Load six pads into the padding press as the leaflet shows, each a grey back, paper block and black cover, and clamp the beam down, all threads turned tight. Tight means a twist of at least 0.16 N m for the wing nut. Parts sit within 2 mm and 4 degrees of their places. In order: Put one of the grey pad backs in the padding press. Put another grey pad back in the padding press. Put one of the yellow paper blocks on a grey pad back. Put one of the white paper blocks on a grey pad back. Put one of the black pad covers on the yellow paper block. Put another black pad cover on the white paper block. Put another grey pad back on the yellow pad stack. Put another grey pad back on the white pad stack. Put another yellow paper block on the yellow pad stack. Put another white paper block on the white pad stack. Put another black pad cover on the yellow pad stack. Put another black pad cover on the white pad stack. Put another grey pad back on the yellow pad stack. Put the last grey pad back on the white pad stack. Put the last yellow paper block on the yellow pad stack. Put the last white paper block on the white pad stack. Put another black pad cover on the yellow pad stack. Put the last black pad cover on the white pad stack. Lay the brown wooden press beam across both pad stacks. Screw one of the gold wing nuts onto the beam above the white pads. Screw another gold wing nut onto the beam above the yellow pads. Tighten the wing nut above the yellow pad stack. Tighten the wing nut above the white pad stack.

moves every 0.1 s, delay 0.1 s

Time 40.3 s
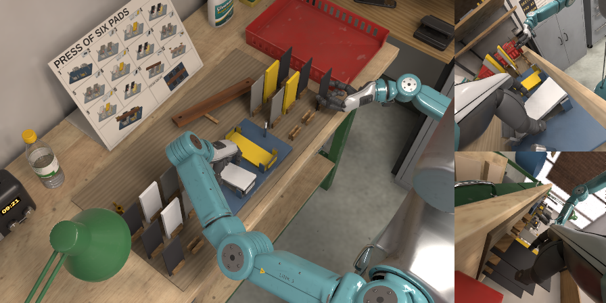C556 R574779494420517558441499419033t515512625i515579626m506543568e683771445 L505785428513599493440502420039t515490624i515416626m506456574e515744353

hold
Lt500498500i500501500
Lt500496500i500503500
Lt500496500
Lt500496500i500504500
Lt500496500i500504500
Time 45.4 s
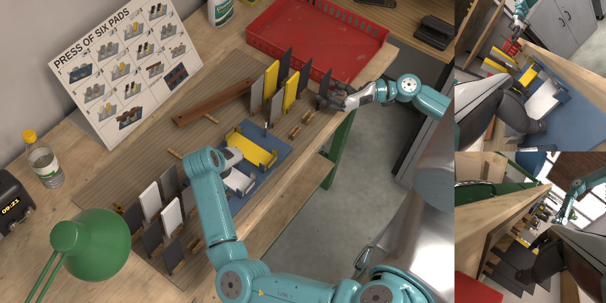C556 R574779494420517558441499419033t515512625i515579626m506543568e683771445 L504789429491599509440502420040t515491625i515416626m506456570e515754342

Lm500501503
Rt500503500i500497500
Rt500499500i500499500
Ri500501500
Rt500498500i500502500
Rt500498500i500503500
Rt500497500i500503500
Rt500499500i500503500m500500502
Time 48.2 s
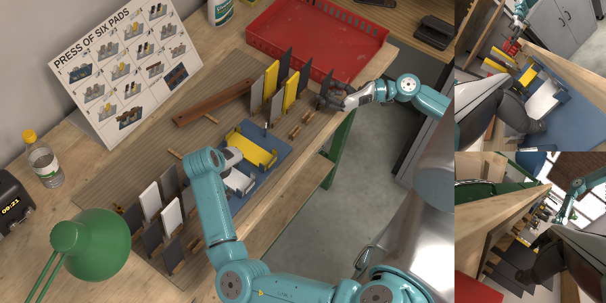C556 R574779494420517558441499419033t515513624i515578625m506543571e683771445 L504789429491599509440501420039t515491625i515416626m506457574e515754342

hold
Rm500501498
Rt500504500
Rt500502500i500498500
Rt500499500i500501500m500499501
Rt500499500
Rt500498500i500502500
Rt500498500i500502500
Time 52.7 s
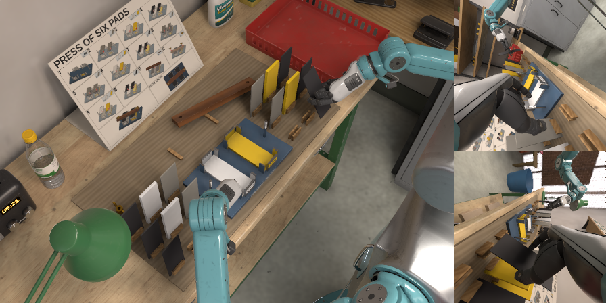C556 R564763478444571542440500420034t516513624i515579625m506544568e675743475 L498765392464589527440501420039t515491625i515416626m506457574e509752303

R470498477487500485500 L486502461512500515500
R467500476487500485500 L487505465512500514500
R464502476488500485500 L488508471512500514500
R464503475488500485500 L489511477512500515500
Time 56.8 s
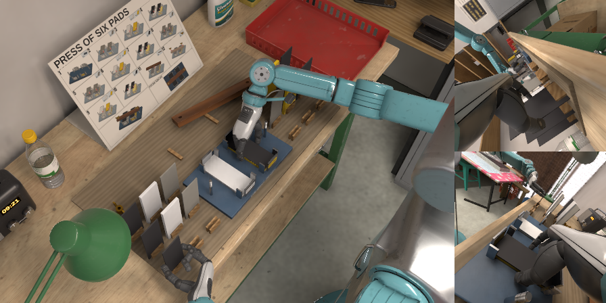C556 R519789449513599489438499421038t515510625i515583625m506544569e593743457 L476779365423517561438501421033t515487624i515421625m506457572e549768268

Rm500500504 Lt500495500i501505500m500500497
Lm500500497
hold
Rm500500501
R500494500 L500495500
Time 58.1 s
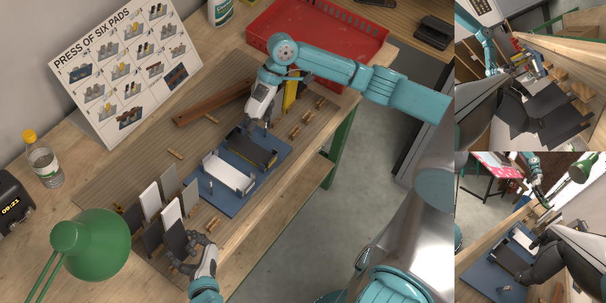C556 R525766453498600502439500421038t515510625i515583625m506543574e604742468 L480767369426535558438500421033t515487624i516421625m507457567e530741259

R516497510512500515500 L511491511488499485500
R516499510512500515500 L513491513488499485500
R516500510512499515500 L513492515488499485500
R515501510512499515500 L513493519489499486500
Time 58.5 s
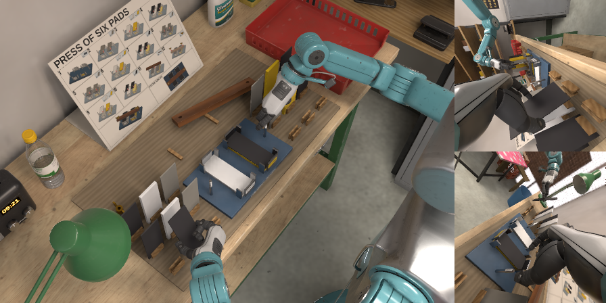C556 R531764458475595519439500421038t515510625i515583625m506543574e619747474 L485764374436559549439500421033t515487624i516421625m507457567e522738265

R514500510512500514500 L513495522489500486500
R514503510512500514500 L514497527488500486500
R513505509512500515500 L515499531488500486500
R512509508512500515500 L516501535488500486500
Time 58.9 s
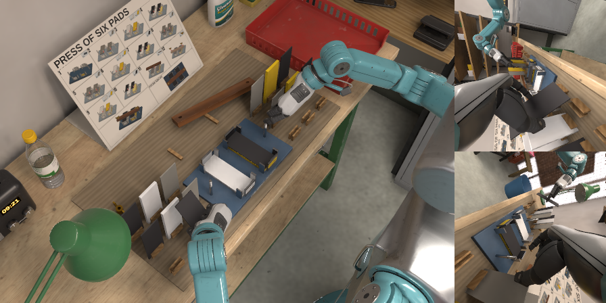C556 R536764463455582534440500420038t515510625i515583625m506543574e634752476 L491763383451579537440500420033t515487624i516421625m507457567e513746282

R510510507512500515500 L517502537488500486500
R509513506512500515500 L517503537488500486500
R508515506513500515500 L517503537489500486500
R507516505513500515500 L517503538489500486500
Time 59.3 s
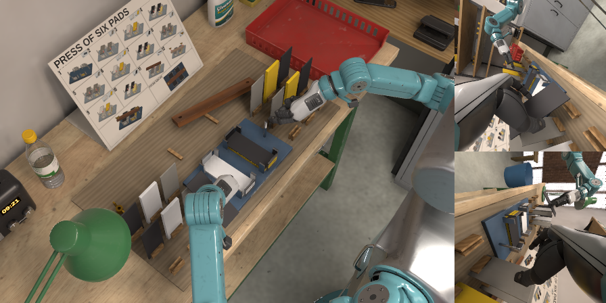C556 R540767467438563547439500420038t515510625i515583625m506543574e649757474 L498764398469592523440500420033t515487624i516421625m507457567e506748307

R507516505513500515500 L516503538489500486500
R507516506512500516500 L513507538489500486500
R507517506512500515500 L510511538489500486500
R506515505511500513500 L504518537490500486500
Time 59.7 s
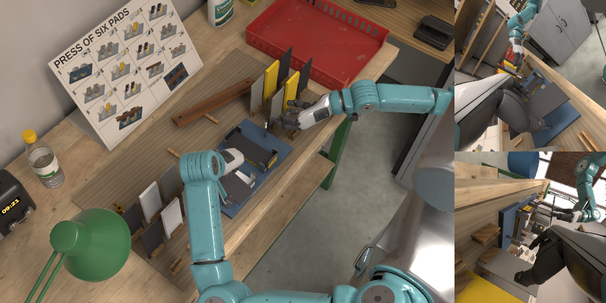C556 R542773470427538556439500420038t515510625i515583625m506543574e662762468 L505766414491599507439500420033t515487624i516421625m507457567e506746330

R505512504510500512500 L497524534492500487500
R503508502506500508500 L494524526494499491500
L495517517496499495500
R500500500 L496509508498499498500
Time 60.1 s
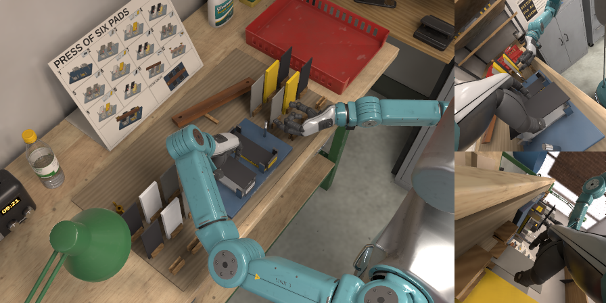C556 R544778472422518559440500420038t515510625i515583625m506543574e668766463 L505775427510599495439502420033t515487624i516421625m507457567e512741350

R500500500 L498504502500500499500
hold
L499500500
hold
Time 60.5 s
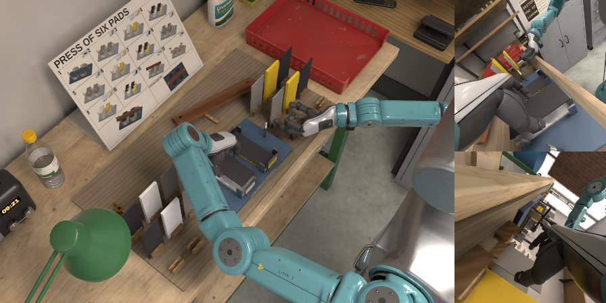C556 R544778472422518560439500420038t515510625i515583625m506543574e668766463 L504777429513599493440503420033t515487624i516421625m507457567e513739354

hold
R496501503500499500500 L500503500500499501500
R493502506500498499500 L500507499
R491503509 L500510499499499500500
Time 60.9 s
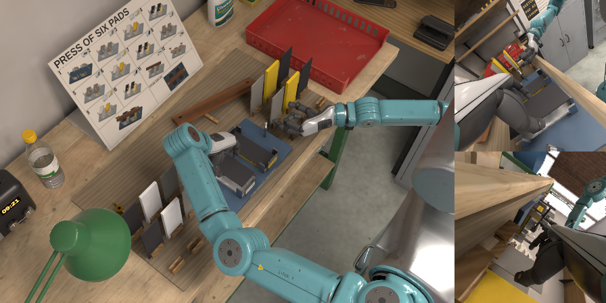C556 R543778472421518559440500420038t515510625i515583625m506543574e667765464 L504778429512599494440502420033t515487624i516421625m507457567e513739353

R491502509499499499500 L499511500
R492501508 L500512500t502495500i500505500m500499500
R493500507 L500512500
L500513500
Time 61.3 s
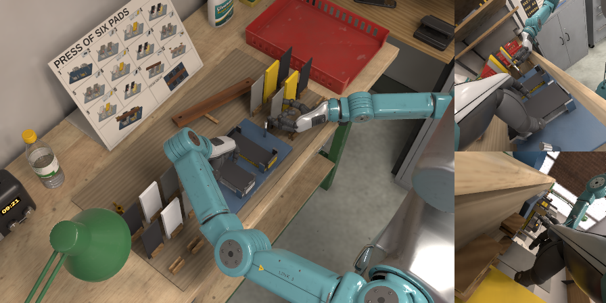C556 R539779476421519558441500419038t515510625i515583625m506543574e663762468 L504783429512599493441502419034t516487624i515420626m506456567e514741353

L500512500
Rt501500500 L501510500
L500508500t499495499
L500505500
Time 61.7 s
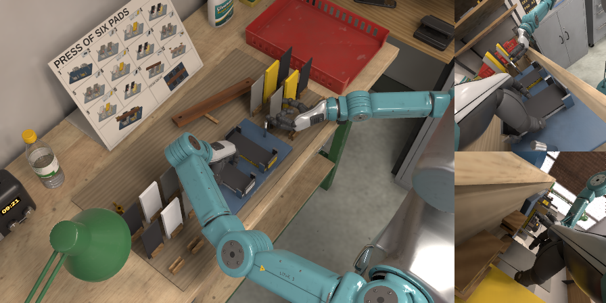C556 R539779476421519558441500419038t515510625i515583625m506543574e662761469 L504787429512599493441502420034t517486624i515420626m506456567e515743354

hold
hold
Rt500501500i500497500 Lt500497500i500504499
Rt500504500i500495500 Lt500499500i500501500
Ri500495500 Lt500501500i500499500
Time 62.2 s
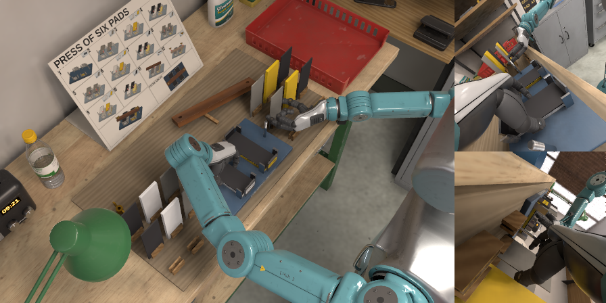C556 R539779476421519558441500419038t515510625i515583625m506543574e662761469 L504788429512599493441502419034t516486624i515420626m506456567e515743354

Rt500504500i500495500 Lt500501500i500499500
Rt500501500i500497500 Lt500502500i500498500
Rt500504500i500496500m500500497 Lt500503500i500498500
Li500498500
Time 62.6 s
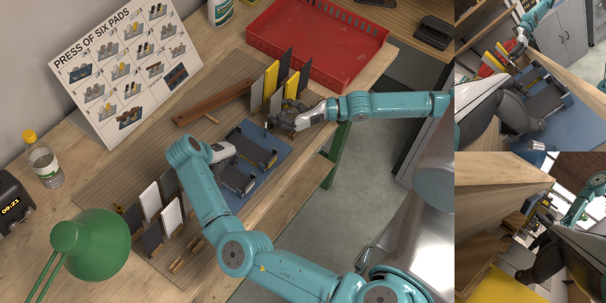C556 R539779476421519558441500419034t515512625i515579625m506543574e662761469 L504788429512599493441502419036t516488624i515418625m506456567e515743354

Rt500505499i500495499m500500497 Lm500500503
Rm500500497 Lm500501505
Ri501495500m500500497 Lm500501505
Rt500505500m500500497 Lm500500504
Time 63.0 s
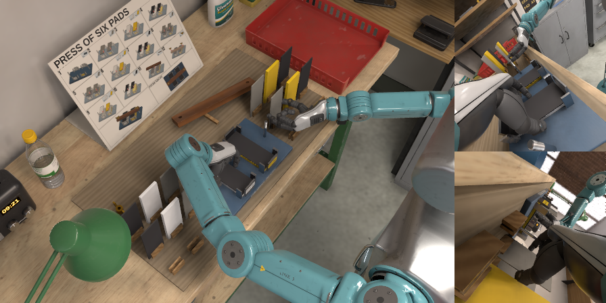C556 R539779476421519558441500419034t515512624i515579625m506544570e662761469 L504788429512599493441502419039t516490624i515417625m506456570e515743354

hold
hold
R500493500 L500492500
R499486500 L500481499
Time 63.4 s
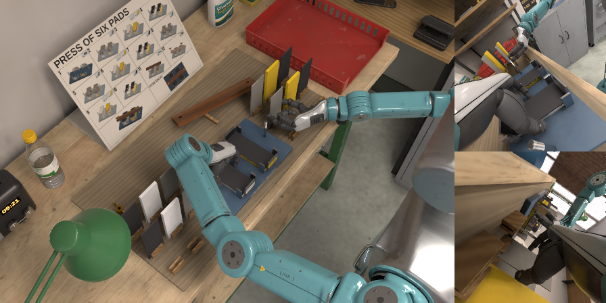C556 R539779476421519558441500419034t515512624i515579626m506544567e662761469 L504788429512599493441502419039t516491624i515417625m506456574e515743354

R499477499499500498500 L499466497501500502500
R499473498497500496500 L498456493503500504500
R497476496493500492500 L495456485506501508500e482493475
R496485493490501488500 L493464478508501512500
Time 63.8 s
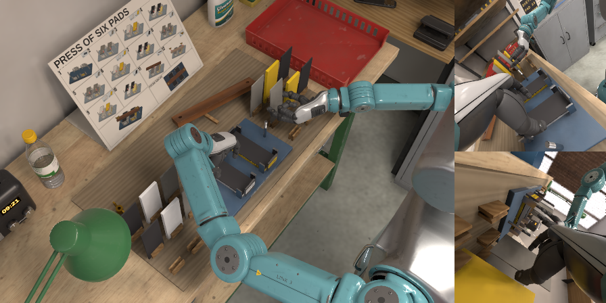C556 R538769476422524557441500419034t515512624i516579626m506544567e661758471 L503773427507600496441501420039t516491624i515417625m506456574e512741350

R495489492489501486500 L493478477510501514500
R495490492488500485500 L494490480512500514500
R496489493488500485500 L494496483512500514500
R496489493488501486500 L493498483512500514500
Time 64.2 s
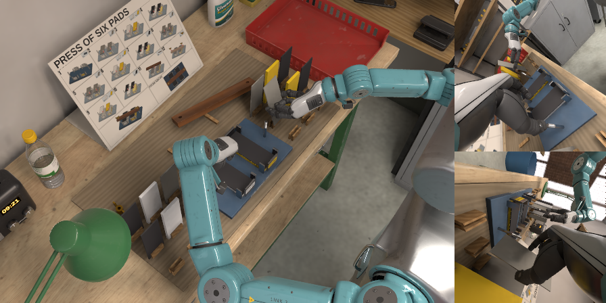C556 R537765472430549552441500420034t515512624i516579626m506544567e654753476 L500765419486598511440500420039t516491624i515417625m506456574e506743335

R495490493488501486500 L493500483512501515500
R494491492488500485500 L493501483512501515500
R493493492488500485500 L493500484512500514500
R492495491489500486500 L493501484512500514500
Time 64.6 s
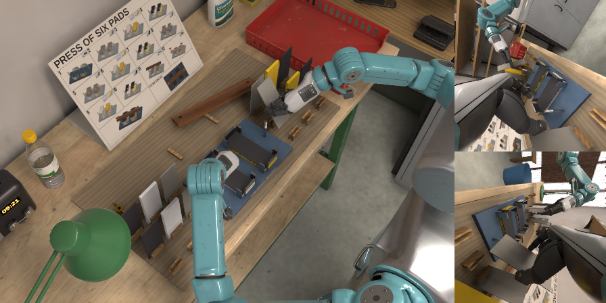C556 R535762468443571542440500420034t515512624i516579626m506544567e644748479 L497764412464590527440500420039t516491624i515417625m506456574e506748320

R491497490489500486500 L493504485512500515500
R490498489488500486500 L494507487512500515500
R489501489488501486500 L495510489512500514500
R488502489488501486500 L495512490513500514500
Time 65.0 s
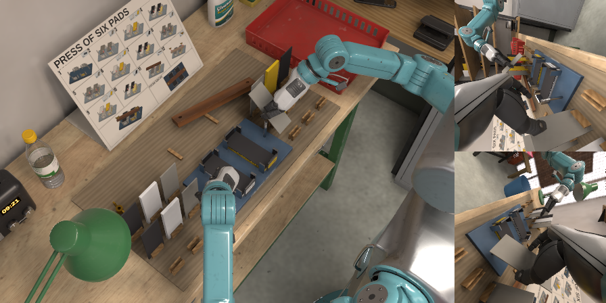C556 R532762463460587530440500420034t515512624i516579626m506544567e631745479 L493765407446574541440500420039t516491624i515417625m506456574e509752305

R488503488489500486500 L496513491513500515500
R488503488489500486500 L497515491512500515500
R489503488488500486500 L496516492512500515500
R488504489488500486500 L496516492512500515500
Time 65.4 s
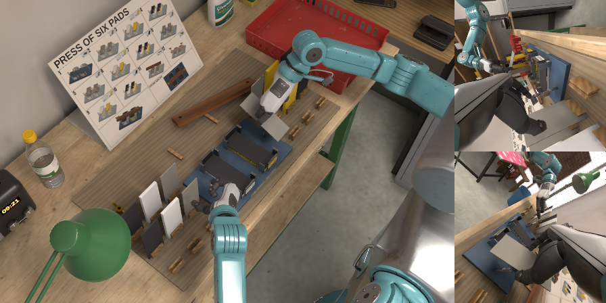C556 R528763458481597515439500420034t515512624i516579626m506544567e617741476 L491770403432552551440500420039t516491624i515417625m506456574e516757292

R487508489489500486500 L497516493512500515500
R485514489489500486500 L496516493512500515500
R484523490489500488500 L496514493511500513500
R483530491489500489500 L497512495508500510500
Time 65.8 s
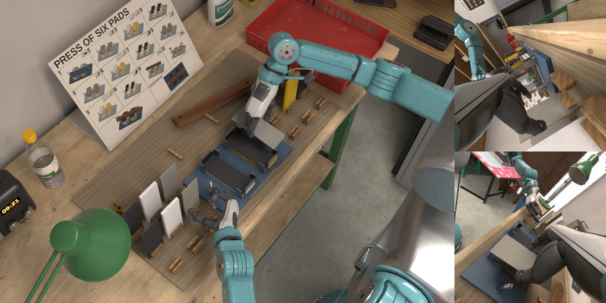C556 R524768452502600498440500420034t515512624i516579626m506544567e604738469 L489776400423527558440500420039t516491624i515417625m506456574e525763284

R487527494492501492500t501505500 L499506497505500506500
R492517497495501495500 L500502499
R497508499
hold
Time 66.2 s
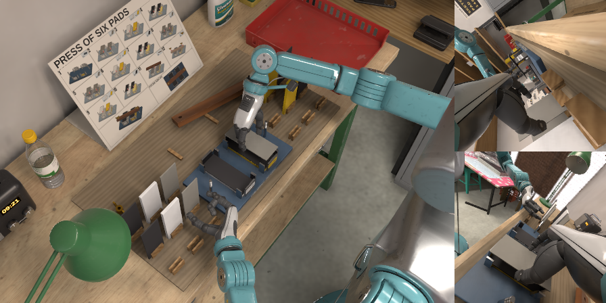C556 R520777449513598488439498421034t516512625i516579626m506544567e594737461 L489778399422517560439500420039t516491624i515417625m506456574e529766282

hold
hold
hold
R500503501500500502500 L497501503499501499500
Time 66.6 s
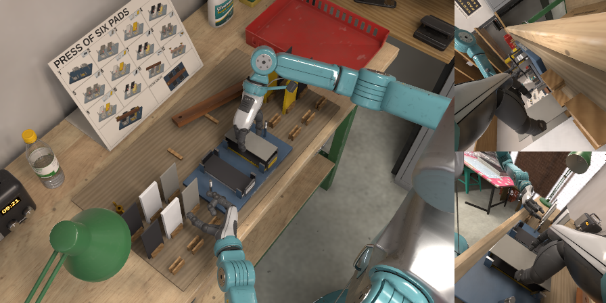C556 R519778449513598488439498421034t516512625i516579626m506544567e594737461 L489778399422517560440500420039t516491624i515417625m506456574e529766282

R499506501500501503500 L493502506
R499510501 L490502508499501499500
R500513500500500501500 L490501508
R500515500 L491500507
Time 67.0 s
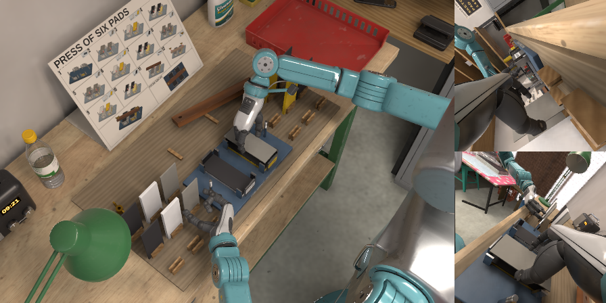C556 R519781449510599488438496421034t516512625i516579626m506544567e595739461 L486779402423519560439500421039t516491624i515417625m506456574e526764284

R500515500 L493500506
R500514499 L496500504
R500511500 Lt499500500
R500506500
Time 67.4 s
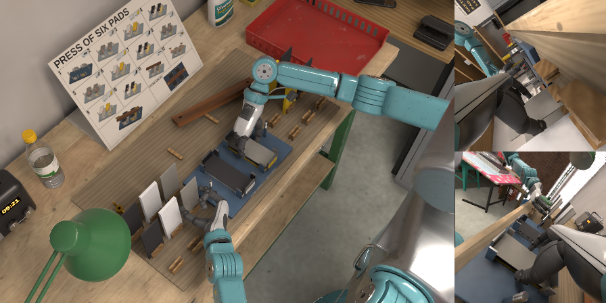C556 R519787449510599488439496421034t516512625i516579626m506544567e595742460 L483779404423519560439500421039t516490624i515417625m506456574e523763287

hold
hold
Rt500504500i500496500 Lt500497500i500503500
Rt500501500i500499500 Lt500495500i500505500
Rt500499500i500501500 Lt500495500i500505500
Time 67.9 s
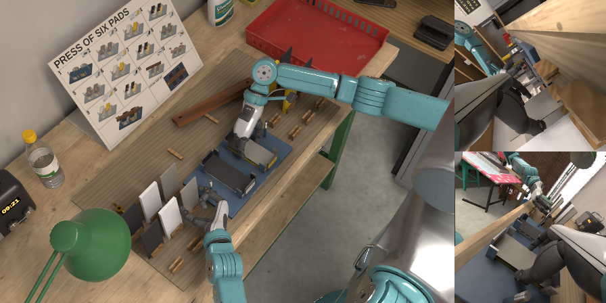C556 R519788449509599488439496421034t516512625i515579626m506544567e595742459 L483779404423519560438500421038t515490624i515417625m506456574e523763287

Rt500499500i500501500 Lt500501500i500505500
Rt500498500i500502500 Lt500498500i500503500
Rt500497500i500502500 Lt501495500i501504500m500500497
Ri500502500 Lt501493500
